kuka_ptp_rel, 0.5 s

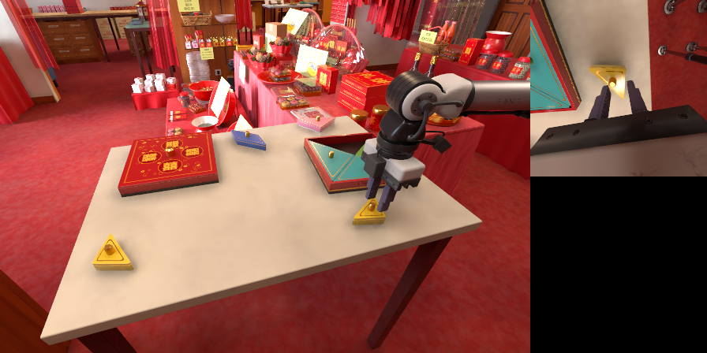R joints 50 89 -90 134 -91 90 -15, 573 104 67, 0 0 -100, -99 -16 0, 30. Torso joints 615. Base. Camera 200 389 441, 79 -10 -61, -13 -99 -1

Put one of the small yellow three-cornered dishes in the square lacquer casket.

PTP_REL {A1 -0.14, A2 -1.23, A3 -3.06, A4 -1.72, A5 -2.96, A6 -1.52, A7 -1.47}
